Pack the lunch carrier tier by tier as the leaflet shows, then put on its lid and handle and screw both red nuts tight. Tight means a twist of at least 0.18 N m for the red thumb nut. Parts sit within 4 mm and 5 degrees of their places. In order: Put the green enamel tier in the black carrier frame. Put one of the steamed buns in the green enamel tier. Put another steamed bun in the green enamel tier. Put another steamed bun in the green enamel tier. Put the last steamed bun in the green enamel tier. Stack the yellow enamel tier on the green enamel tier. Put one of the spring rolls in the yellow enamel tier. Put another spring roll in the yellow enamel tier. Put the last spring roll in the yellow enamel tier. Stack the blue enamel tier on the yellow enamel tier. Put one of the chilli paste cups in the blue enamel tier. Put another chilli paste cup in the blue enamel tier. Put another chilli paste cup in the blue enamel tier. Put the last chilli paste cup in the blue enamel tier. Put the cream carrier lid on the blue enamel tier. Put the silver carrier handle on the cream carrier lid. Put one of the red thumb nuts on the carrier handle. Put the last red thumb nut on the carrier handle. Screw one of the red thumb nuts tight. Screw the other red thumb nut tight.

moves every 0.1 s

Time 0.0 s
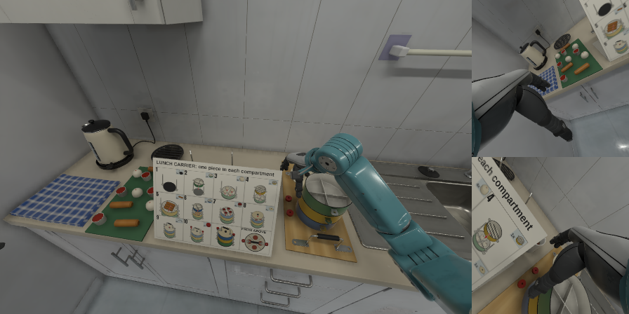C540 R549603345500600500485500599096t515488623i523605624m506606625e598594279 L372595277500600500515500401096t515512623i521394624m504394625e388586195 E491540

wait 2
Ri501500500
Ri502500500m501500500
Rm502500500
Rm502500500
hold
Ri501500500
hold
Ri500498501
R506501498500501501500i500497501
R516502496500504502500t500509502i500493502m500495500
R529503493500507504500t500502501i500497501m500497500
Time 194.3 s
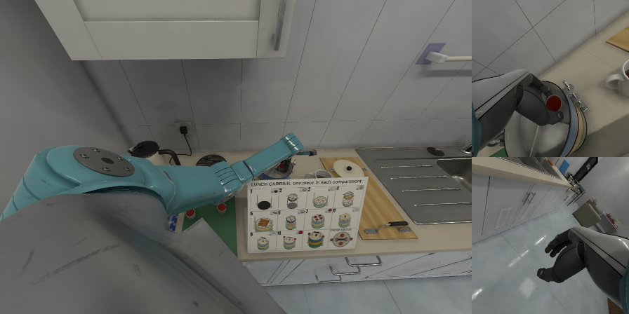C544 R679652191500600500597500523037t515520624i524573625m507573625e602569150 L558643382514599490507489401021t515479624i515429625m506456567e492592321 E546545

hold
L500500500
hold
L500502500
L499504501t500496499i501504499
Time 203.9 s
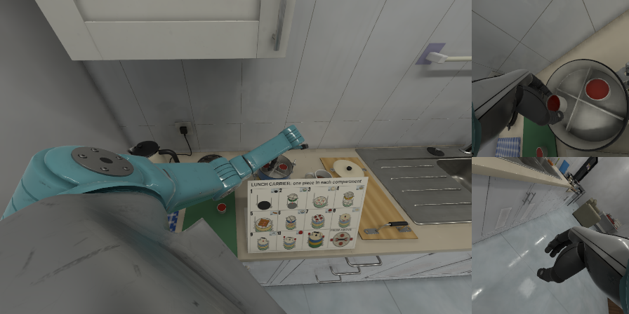C544 R679652191500600500597500523037t515520624i524573625m507573625e602569150 L537640379492598483543488411021t516479624i515428625m507457567e492590323 E546545

L500520499
L500509500
hold
hold
hold
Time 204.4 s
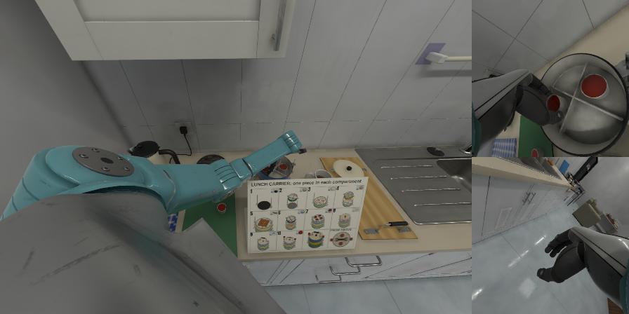C544 R679652191500600500597500523037t515520624i524573625m507573625e602569150 L537643379492598483543488411021t516479624i515428625m507457567e492591322 E546545

L500501500
L500503501t500496500i500504500
Lt500499500i500501500
Lt500501500i500499500
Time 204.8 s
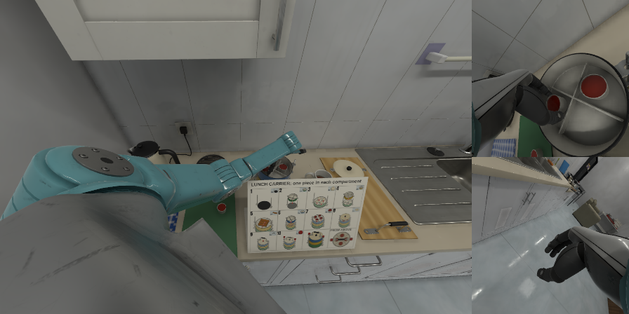C544 R679652191500600500597500523037t515520624i524573625m507573625e602569150 L537644379492598483543488411023t515480624i515427626m507457567e492591322 E546545

Lt500501500
Lt500502500i500498500
Lt500502500i500497500
Lt500503500i500497500
Li500497500m500500503
Lm500500505
Lm500500505
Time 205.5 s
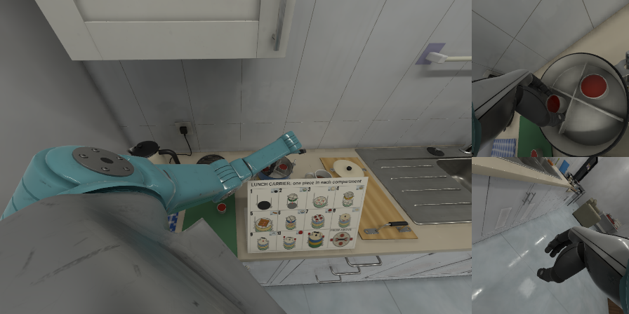C544 R679652191500600500597500523037t515520624i524573625m507573625e602569150 L537644379492598483543488411028t515483624i515423626m507457571e492591322 E546545

L500498500m500500502
L499489500m500499503
L498477499500501500500t500502500i500498500
L493467496500505500500t500505500i500495500
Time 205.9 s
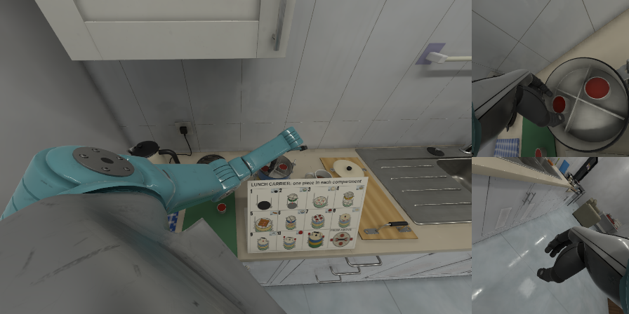C544 R679652191500600500597500523037t515520624i524573625m507573625e602569150 L536638379492598483542488410030t515484624i515422626m507456574e491591322 E546545

L486464493500510499500i500496500e473507507
L478474490500515499500
L474487488500518499500
L472497487500519499500
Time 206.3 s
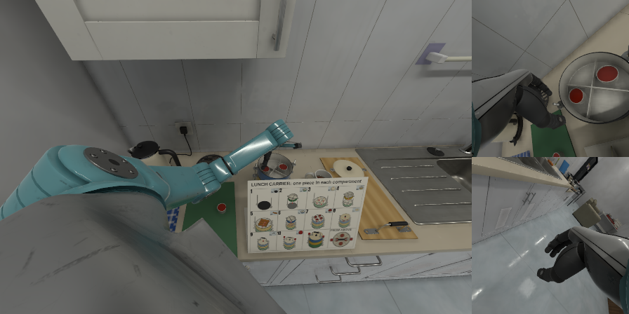C544 R679652191500600500597500523037t515520624i524573625m507573625e602569150 L527628375490599486521489403035t515488624i515419626m507456574e477596324 E546545

L472501487500519499500
L473502487499520499500
L473502487499520498500
L473503487500519498500
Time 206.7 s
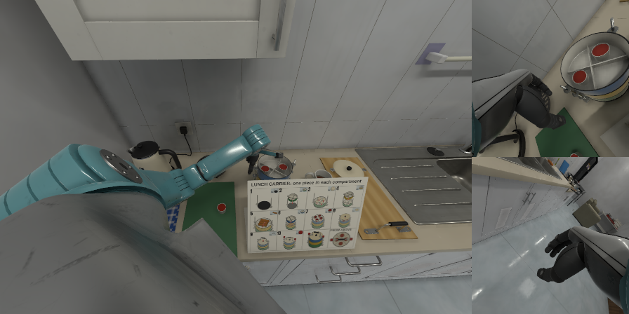C544 R679652191500600500597500523037t515520624i524573625m507573625e602569150 L516629370489599489493488401035t515488624i515419626m507456574e458600321 E546545

L474505487500519498500
L476507486499519499500
L478509486499519499500
L480512486499519498500
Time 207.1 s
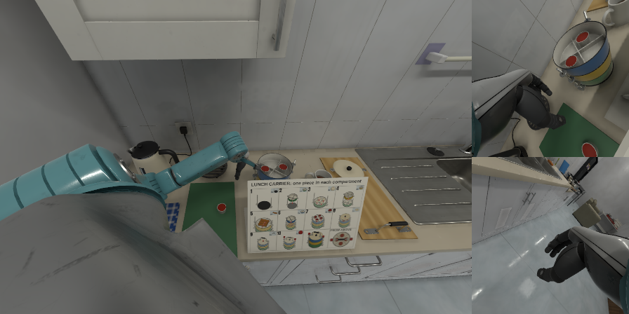C544 R679652191500600500597500523037t515520624i524573625m507573625e602569150 L506632364488599492466489407035t515488624i515419626m507456574e439598318 E546545

L481514487499519498500
L482517487499519498500
L484520486499519499500
L486522486499519499500
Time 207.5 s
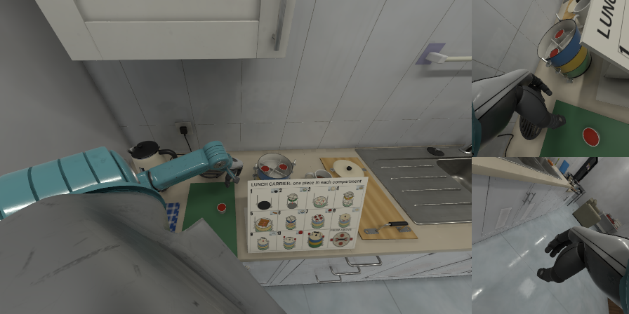C544 R679652191500600500597500523037t515520624i524573625m507573625e602569150 L499640358488599494441488420035t515488624i515419626m507456574e424594313 E546545

L487523486499519498500
L487524486499519498500
L487524486499519499500
L487524486498519499500
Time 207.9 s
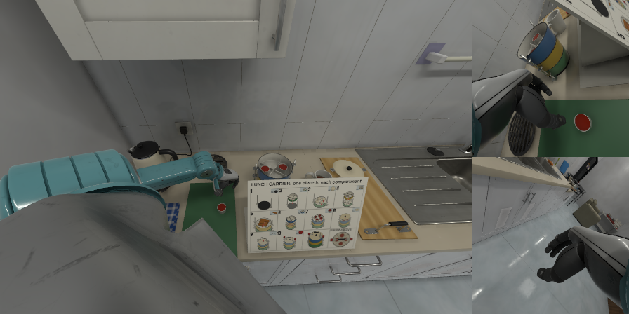C544 R679652191500600500597500523037t515520624i524573625m507573625e602569150 L494650353489599496421489440035t515488624i515419626m507456574e415588311 E546545

L488524486498520498500
L488524486498520498500
L488523486499518499500
L489519489499515499500
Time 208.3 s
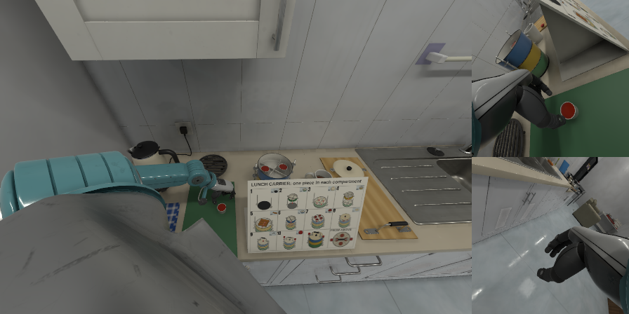C544 R679652191500600500597500523037t515520624i524573625m507573625e602569150 L489659347490599497408489463035t515488624i515419626m507456574e411581313 E546545

L492513492499511499500
L496507496499506499500
L499503498500502500500
L500500500
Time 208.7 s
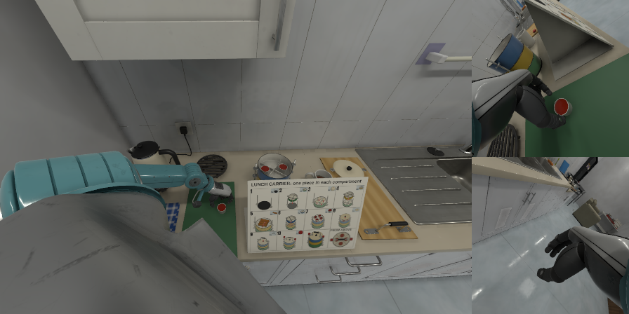C544 R679652191500600500597500523037t515520624i524573625m507573625e602569150 L487662345490600497405490471035t515488624i515419626m507456574e410579315 E546545

hold
hold
L500509499
L500517499
L500521499
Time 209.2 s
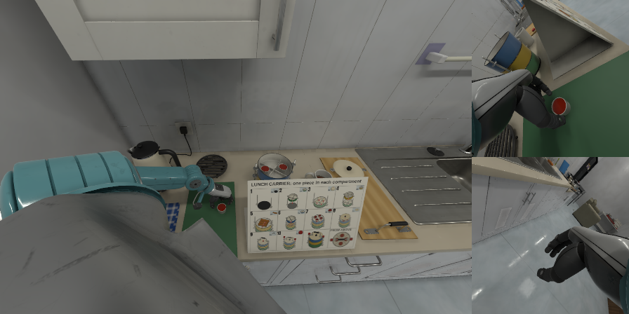C544 R679652191500600500597500523037t515520624i524573625m507573625e602569150 L487665345490599497405490471035t515488624i515419626m507456574e411581314 E546545

L500518500
L500511500
L500504500
hold
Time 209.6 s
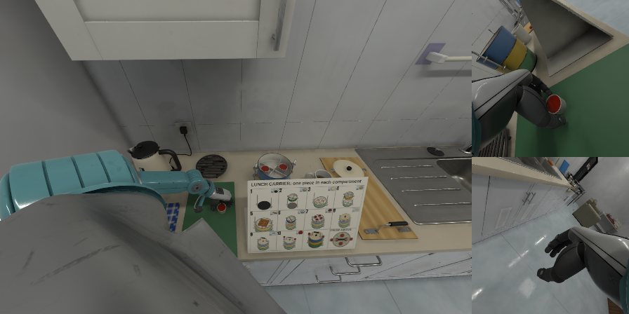C544 R679652191500600500597500523037t515520624i524573625m507573625e602569150 L487670345490599497405490471035t515488624i515419626m507456574e413584313 E546545

Lt500496500i500503500
Lt500494500i500505500
Li500505500
Lt500496500i500505500
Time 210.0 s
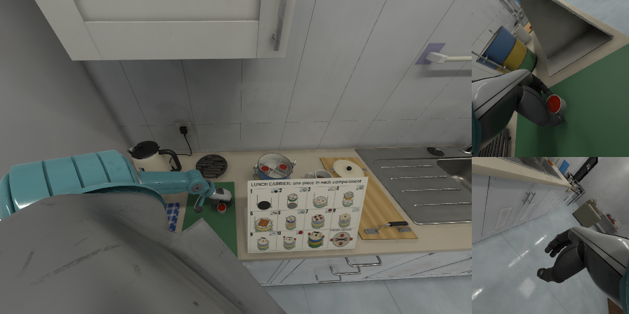C544 R679652191500600500597500523037t515520624i524573625m507573625e602569150 L487670345490599497405490471028t515483625i515423626m507456574e413584313 E546545

Lt500496500i500505500
Lt500496500i500506500
Lt500496500i500506500
Lt500496500i500503500
Lt500497499i500504499m500500499
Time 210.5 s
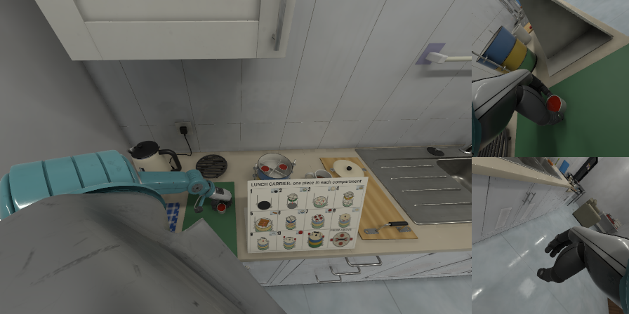C544 R679652191500600500597500523037t515520624i524573625m507573625e602569150 L487670345490599497405490471022t515480625i515428626m507456574e413584313 E546545

Lt500496499i501505499m500500497
Lt500494499i501507499
Lm500500497
Lm500500497
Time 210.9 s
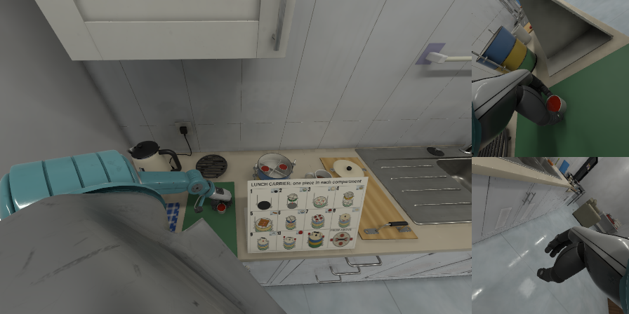C544 R679652191500600500597500523037t515520624i524573625m507573625e602569150 L487670345490599497405490471022t515480624i515429626m507456571e413584313 E546545

hold
Lm500500497
hold
L501494501
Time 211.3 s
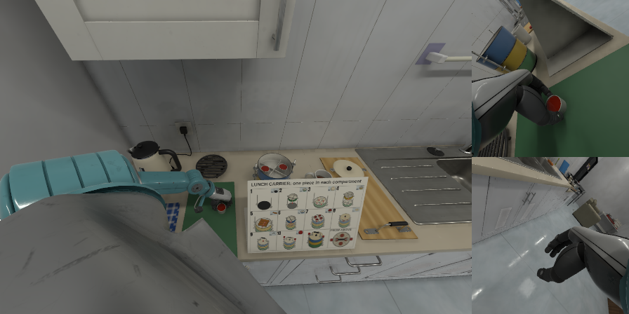C544 R679652191500600500597500523037t515520624i524573625m507573625e602569150 L487670345490599497405490471022t515480624i515429626m507456568e413584313 E546545

L502483503
L505471509
L510462517
L515457523
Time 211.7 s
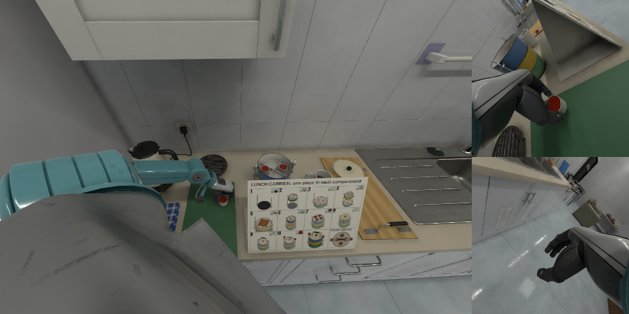C544 R679652191500600500597500523037t515520624i524573625m507573625e602569150 L490657350490599498405490471022t515480624i515429626m507456567e412579317 E546545

L517456527
L518456529
L519456530
L521458529
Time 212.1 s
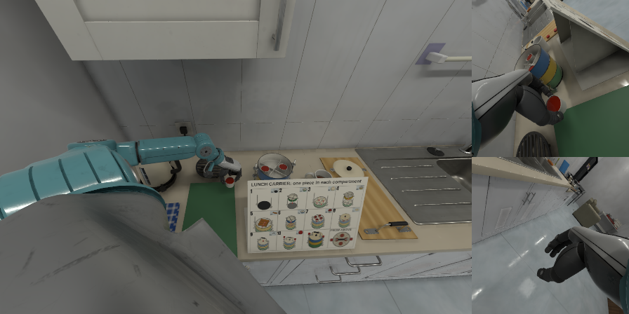C544 R679652191500600500597500523037t515520624i524573625m507573625e602569150 L498639362490599497405490471022t515480624i515429626m507456567e416573326 E546545

L524460530
L529464530
L534470529
L540477528
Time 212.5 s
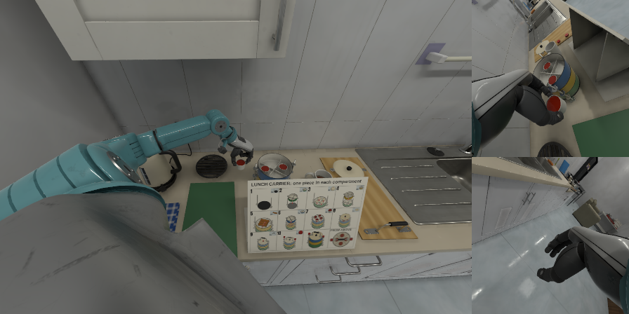C544 R679652191500600499597500523037t515520624i524573625m507573625e602569150 L511625374490599497405490471022t515480624i515429626m507456567e428575334 E546545

L546484527
L549490525
L551494523
L550499522t502494499
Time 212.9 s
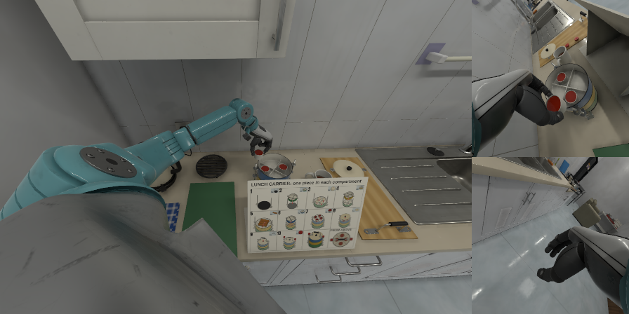C544 R679652191500600499597500523037t515520624i524573625m507573625e602569150 L531622384490599496405489471022t515480624i515429626m507456567e451579340 E546545

L548505521
L540514518
L529524513
L516533508
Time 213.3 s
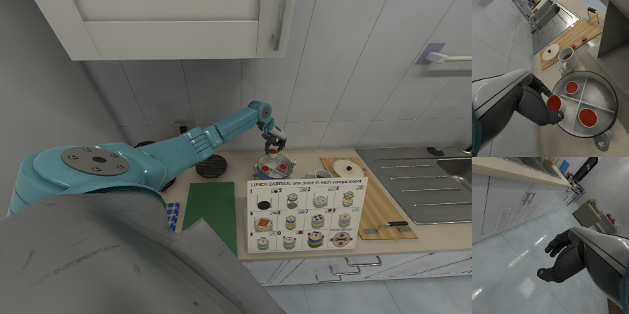C544 R679652191500600499597500523037t515520624i524573625m507573625e601569150 L546628390490599496405489471021t516479624i515429626m507456567e472577340 E546545

L507538504
L502536502
L500530501
L499520500
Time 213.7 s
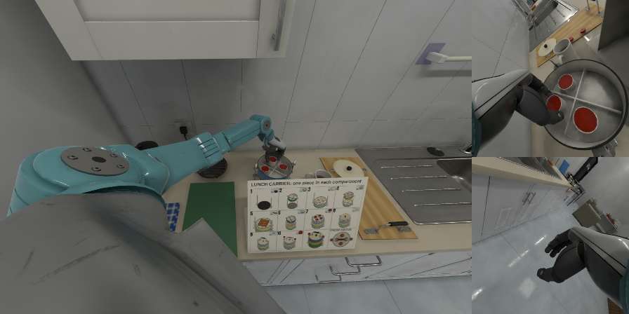C544 R679652191500600500597500523037t515520624i524573625m507573625e602569150 L547642391490599497405490471021t516479624i515429626m507456567e479579338 E546545

L499510500t499495500
hold
hold
hold
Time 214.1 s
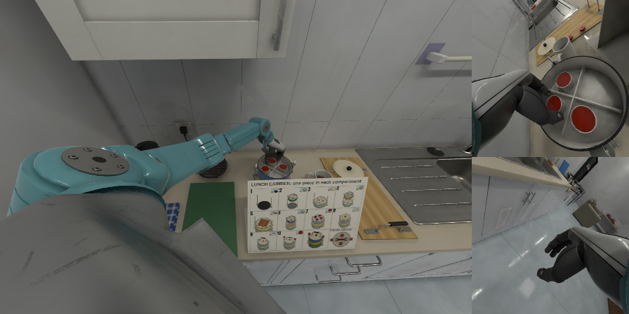C544 R679652191500600500597500523037t515520624i524573625m507573625e602569150 L547643391490599497405490471022t515480625i515430626m507456567e480580337 E546545

L501501500
L501503501t501496499i500504499
Lt500499500i500501500
Lt500501500i500499500
Lt500501500i500499500
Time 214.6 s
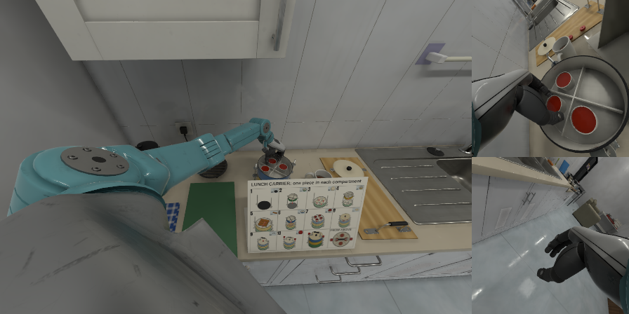C544 R679652191500600500597500523037t515520624i524573625m507573625e602569151 L547644391491600497405490471024t515481625i515428626m507456567e480580337 E546545

Lt500502500i500498500
Lt500503500i500497500
Lt500505500i500494500m500500502
Lt500502500m500500503
Li500497500m500499505
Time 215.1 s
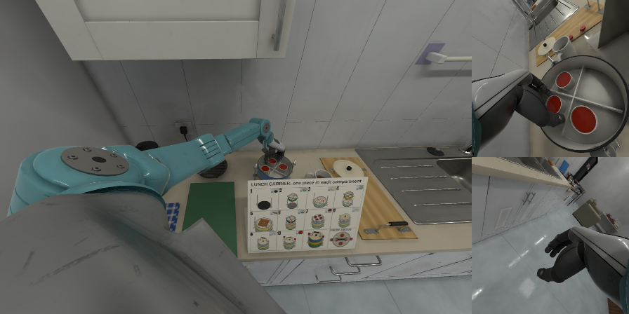C544 R679652191500600500597500523037t515520624i524573625m507573625e602569151 L547644391491600498405490471030t515485625i515423626m507457568e480580337 E546545

Lm499499506
L500499500m499498506
L501490500i500501500m500499506
L501477501m500499506
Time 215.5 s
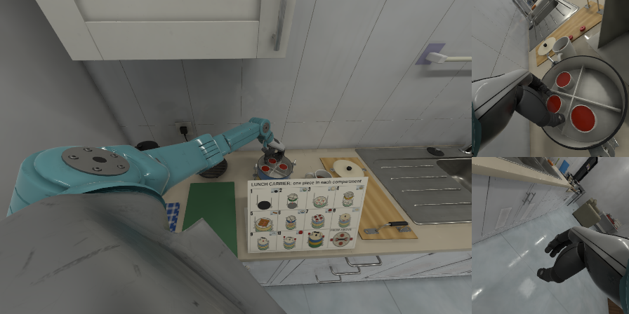C544 R679652191500600500597500523037t515520624i524573625m507573625e602569150 L547642391491600498405490471030t515485625i515422626m506456575e479580337 E546545

L500461500m500500501
L496451498t500502500i500498500m500500498
L485452493499501500500t500504499i500496499
L471461488498502500500
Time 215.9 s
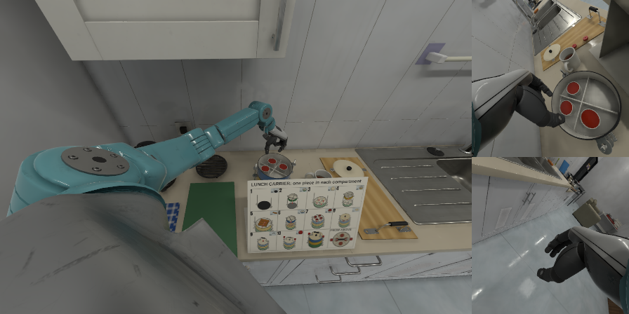C544 R679652191500600500597500523037t515520624i524573625m507573625e602569150 L545625390490600498405490471032t515486625i515421626m506456575e471578341 E546545

L459477483497502500500i500497500
L451491479497503499500t500501500
L448500477497503499500
L447502477497503500500e440494491
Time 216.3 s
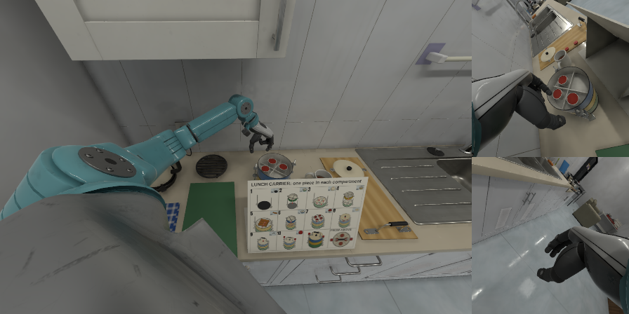C544 R679652191500600500597500523037t515520624i524573625m507573625e602569150 L526618382491600495404491475036t515489624i515418626m506456575e449579340 E546545

L447503477497503500500
L447504477496503500500
L450506476496503499500
L453508474497503499500
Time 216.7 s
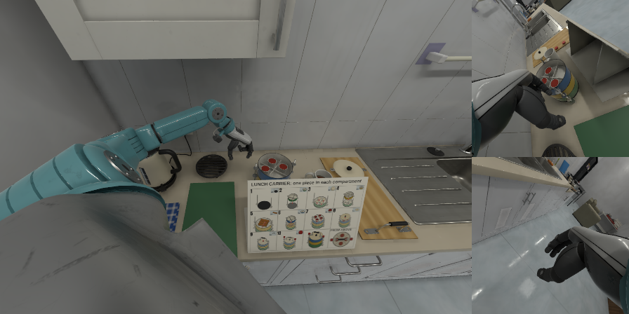C544 R679651191500600500597500523037t515520624i524573625m507573625e602569150 L505620373492599492403490479036t515489624i515418626m506456575e425572334 E546545

L459510473497502500500e457463486
L466512473497503500500e468472486
L471514472497503500500e475499477
L471520467497503500500e477519466
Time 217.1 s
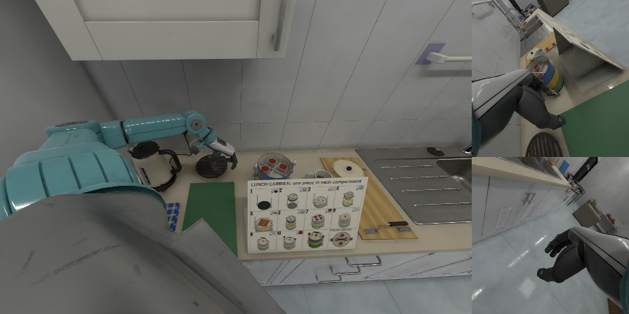C544 R679652191500600500597500523037t515520624i524573625m507573625e602569150 L490624362492599489402490483036t515489624i515418626m506456575e410563327 E546545

L469524462497502500500
L471527460498502500500
L473529459498503501500
L475529459497503501500
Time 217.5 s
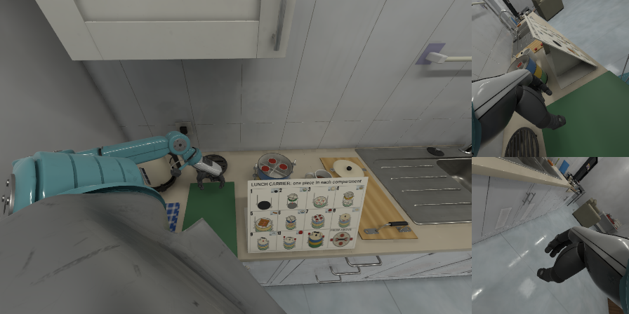C544 R679652191500600500597500523037t515520624i524573625m507573625e602569150 L478635345492599487401490487036t515488624i515418626m506456575e401570310 E546545

L476529458497503500500
L475529458498503500500
L475529458498503500500
L475528459497503500500
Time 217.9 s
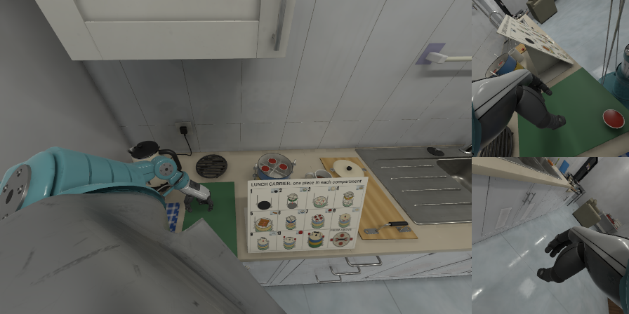C544 R679652191500600500597500523037t515520624i524573625m507573625e602569150 L467647328492598484401490491036t515488624i515418626m506456575e396572294 E546545

L476528459497503500500
L476528460497503500500
L478525464498502500500
L483519472498502500500
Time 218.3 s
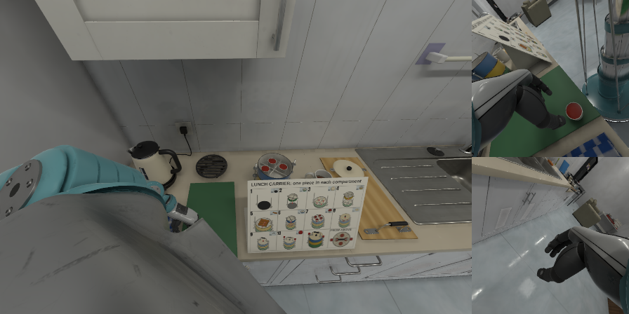C544 R679652191500600500597500523037t515520624i524573625m507573625e602569150 L457658312491598481401490495036t515488624i515418626m506456575e393572282 E546545

L489513481
L495506491
hold
hold
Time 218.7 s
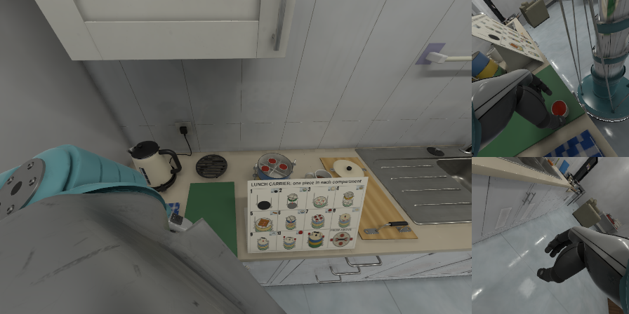C544 R679652191500600500597500523037t515520624i524573625m507573625e602569150 L454662307491598480401490496036t515488624i515418626m506456575e393571279 E546545

L500509500
L500518500
L500521500
L500518501
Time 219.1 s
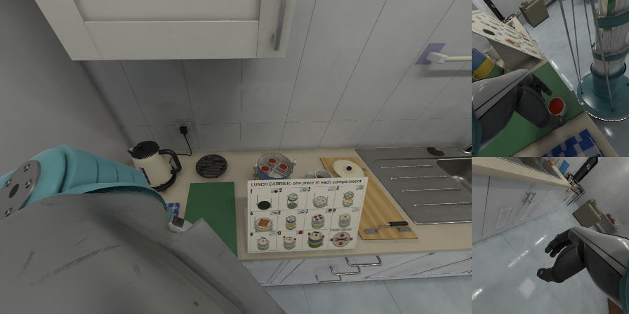C544 R679652191500600500597500523037t515520624i524573625m507573625e602569150 L454667307491597480401490496036t515488624i515418626m506456575e395575279 E546545

L500511500
hold
hold
Lt500497500i500502500
Lt500495500i500505500
